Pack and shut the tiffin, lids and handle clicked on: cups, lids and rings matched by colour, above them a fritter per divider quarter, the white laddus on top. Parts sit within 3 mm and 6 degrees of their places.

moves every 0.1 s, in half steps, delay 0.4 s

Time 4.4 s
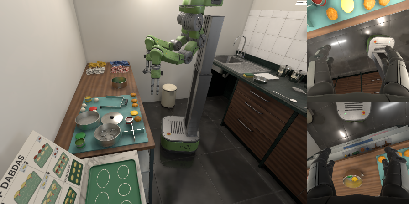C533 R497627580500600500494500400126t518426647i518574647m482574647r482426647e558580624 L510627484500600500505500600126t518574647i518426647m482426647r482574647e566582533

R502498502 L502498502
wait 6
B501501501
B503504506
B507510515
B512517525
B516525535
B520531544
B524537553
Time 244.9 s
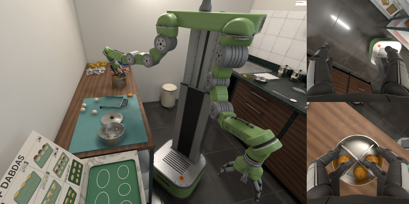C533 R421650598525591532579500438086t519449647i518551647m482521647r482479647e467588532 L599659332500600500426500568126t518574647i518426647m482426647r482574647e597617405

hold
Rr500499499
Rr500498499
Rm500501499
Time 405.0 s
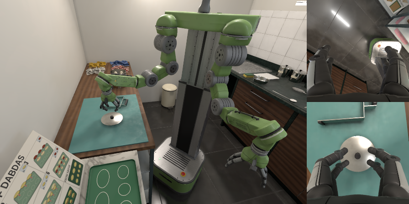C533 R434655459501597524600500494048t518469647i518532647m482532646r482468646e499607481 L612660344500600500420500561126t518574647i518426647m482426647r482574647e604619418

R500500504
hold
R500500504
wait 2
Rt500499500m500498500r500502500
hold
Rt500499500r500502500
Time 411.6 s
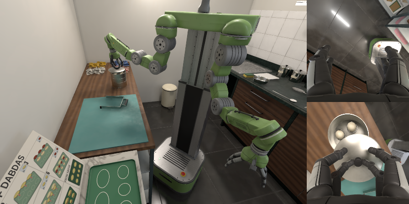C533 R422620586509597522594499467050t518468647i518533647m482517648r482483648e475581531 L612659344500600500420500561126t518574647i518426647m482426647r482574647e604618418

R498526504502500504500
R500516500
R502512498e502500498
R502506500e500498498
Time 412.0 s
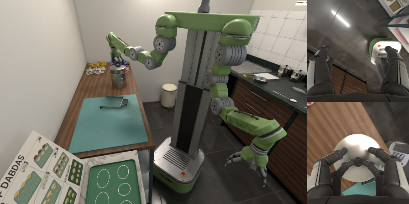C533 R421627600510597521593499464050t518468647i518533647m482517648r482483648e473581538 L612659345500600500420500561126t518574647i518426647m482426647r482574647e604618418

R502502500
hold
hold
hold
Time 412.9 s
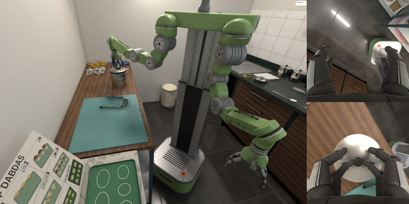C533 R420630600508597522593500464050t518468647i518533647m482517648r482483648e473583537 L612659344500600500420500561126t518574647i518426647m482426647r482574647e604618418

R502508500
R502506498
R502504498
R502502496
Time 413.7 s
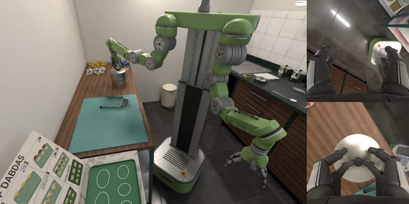C533 R420633600511596527593500464050t518468647i518533647m482517648r482483648e473586535 L612659344500600500420500561126t518574647i518426647m482426647r482574647e604618418

R504504500496500502500
hold
R502500502496500500500
hold
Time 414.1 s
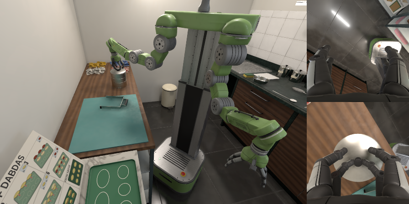C533 R420634600510596525593500464050t518468647i518533647m482517648r482483648e473586536 L612659344500600500420500561126t518574647i518426647m482426647r482574647e604618418

hold
R502498500500500502500
hold
hold
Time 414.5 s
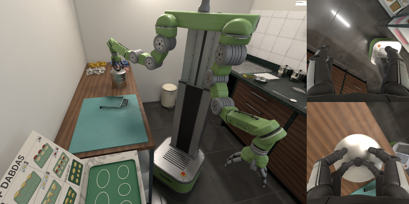C533 R420635600509597523593499464050t518468647i518533647m482517648r482483648e473585537 L612659344500600500420500561126t518574647i518426647m482426647r482574647e604618418

hold
hold
R504498498
hold
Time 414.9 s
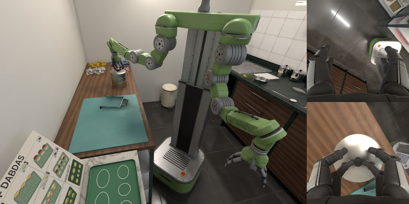C533 R420635600509597523593500464050t518468647i518533647m482517648r482483648e473586537 L612659344500600500420500561126t518574647i518426647m482426647r482574647e604618418

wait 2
Rm500512500r500488500
Rm500511499r500489499
hold
Rm500507500r500493500
Rm500501500r500499500
Rm500499500r500501500
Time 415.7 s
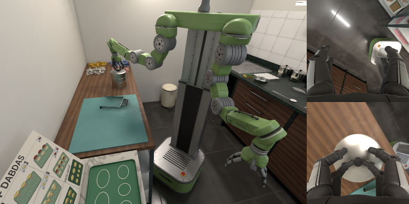C533 R420635600509597523593500464050t518468647i518533647m482523647r482477648e474586537 L612659344500600500420500561126t518574647i518426647m482426647r482574647e604618418

Rm500498500
hold
hold
R503476494t500505500i500494500m500494500r500506500
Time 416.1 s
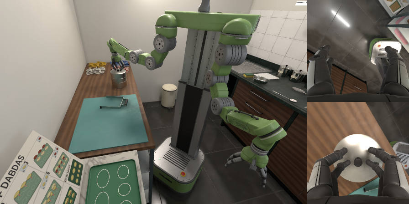C533 R420635600509597523593500464050t518468647i518533647m482527647r482473647e474586537 L612659344500600500420500561126t518574647i518426647m482426647r482574647e604618418

R504458481t500511500i500489500
R506464447500498502500t500505499i500493499m500492498r500508498
R507484410498496502500t500516495i500477492m500476490r500525490
R510500386498496502500t500503500i500497500m500499500r500501500
R509508376498496502500t500506499i500492498m500494498r500506498
R511514374496494502500t500496502i500506503m500512504r500488504
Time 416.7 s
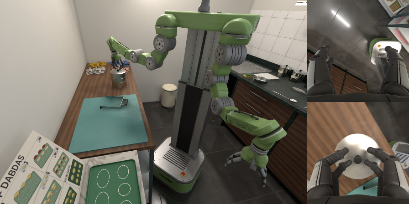C533 R421629595508597523593501464034t518475646i518525647m482521647r482479647e475585534 L612659345500600500420500561126t518574647i518426647m482426647r482574647e604618418

R511516374496494502500i500504502
R511516374496494502500
R509516374496494502500t500499501
R509516374496494502500m500501501
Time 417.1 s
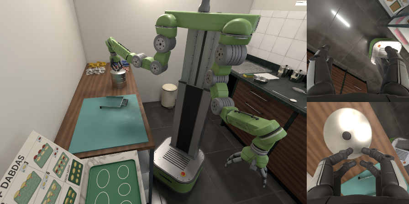C533 R422630573505597523594503467018t518482645i518516644m482513644r482488644e483592519 L612659344500600500420500561126t518574647i518426647m482426647r482574647e604618418

R511516374496494502500
R511516374494494503500
R511516374495492505500
R509516374495492505500
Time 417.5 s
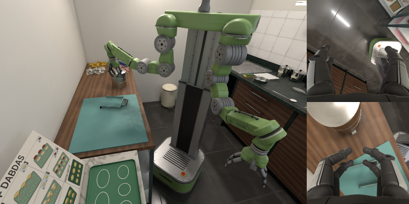C533 R424633547501598522596505472026t518479646i518520646m482521646r482480646e492597506 L612659344500600500420500561126t518574647i518426647m482426647r482574647e604618418

R509516374497492504500
R511516374497494504500
R513516374495492505500
R515516375495492505500
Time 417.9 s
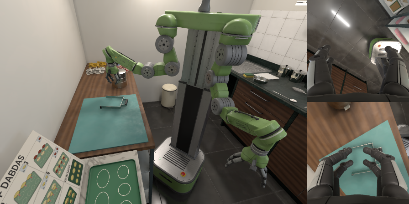C533 R426636520497598520597508477026t518479647i518520646m482521647r482480646e500601498 L612659344500600500420500561126t518574647i518426647m482426647r482574647e604618418

R519516375495492505500
R528516378495492505500
R536516379495492505500
R542516382494492503500
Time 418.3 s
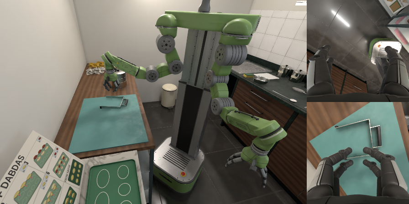C533 R428640490492598517598511483026t518479647i518520646m482521647r482480646e504605492 L612659344500600500420500561126t518574647i518426647m482426647r482574647e604618418

R548514383494492503500
R553514385495492505500
R555516387495492505500
R555516387493492505500
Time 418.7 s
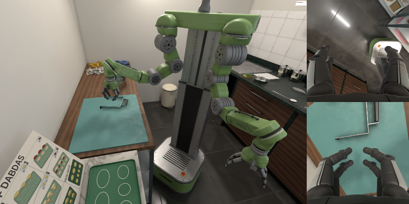C533 R433643467488598515598514487026t518479647i518520646m482521647r482480646e507608487 L612659344500600500420500561126t518574647i518426647m482426647r482574647e604618418

R555514387493492505500
R557516386494492503500
R559516388494494503500
R559514390494494503500
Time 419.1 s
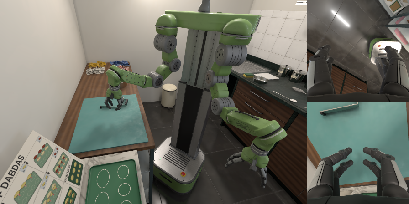C533 R444646443484598512598517493026t518479647i518520646m482521647r482480646e509612482 L612660344500600500420500561126t518574647i518426647m482426647r482574647e604618418

R559514388495492505500e502498447
R559514388495492505500e503496441
R561516388494494503500
R559514388494494503500
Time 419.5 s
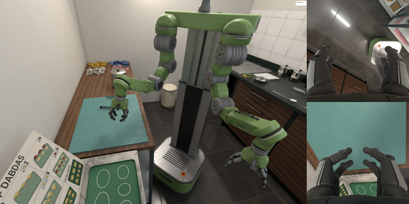C533 R457650416480598507598520497026t518479647i518520646m482521647r482480646e509614473 L612660344500600500420500561126t518574647i518426647m482426647r482574647e604618418

R559512386494494503500
R559514388494494503500
R559514390494494503500
R554512399494494503500
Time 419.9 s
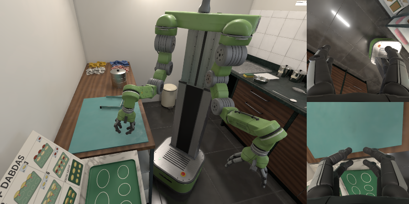C533 R468653395478597505598522501026t518479647i518520646m482521647r482480646e510613459 L612660344500600500420500561126t518574647i518426647m482426647r482574647e604618418

R549510407494496501500
R539508425494498501500
R531506444494498501500
R522504463
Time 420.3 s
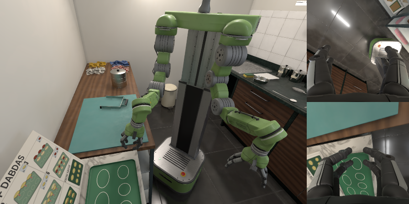C533 R482656369475597502597525505026t518479647i518520646m482521647r482480646e512608443 L612660344500600500420500561126t518574647i518426647m482426647r482574647e604618418

R513500476496498500500
R506500485
R505500491
R503498496
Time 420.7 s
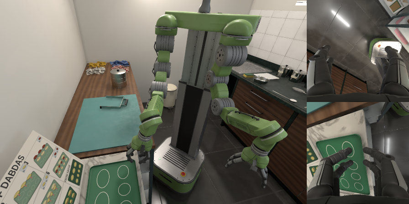C533 R489658356474597500597526506026t518479647i518520646m482521647r482480646e515603433 L613660344500600500420500561126t518574647i518426647m482426647r482574647e604618418

R502498498
hold
hold
hold
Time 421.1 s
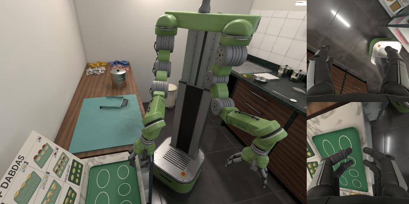C533 R490658353474597499596526506026t518479647i518520646m482521647r482480646e515601431 L612660344500600500420500561126t518574647i518426647m482426647r482574647e604618418

hold
hold
R497498506
hold
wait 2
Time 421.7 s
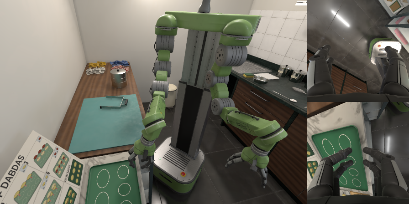C533 R490658353474597498596526506026t518479647i518520646m482521647r482480646e515601431 L612660344500600500420500561126t518574647i518426647m482426647r482574647e604618418

B499499500
B496496499
B492490499
L499496506 B487484498
B482478498
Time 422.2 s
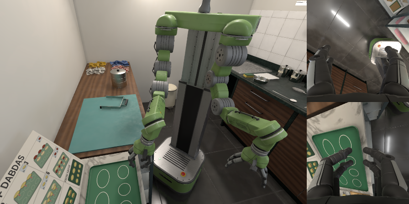C533 R489658353474597498596526506026t518479647i518520646m482521647r482480646e515601431 L612660344500600500420500561126t518574647i518426647m482426647r482574647e604618418

B478472497
B474467497
B469462496
B466458496
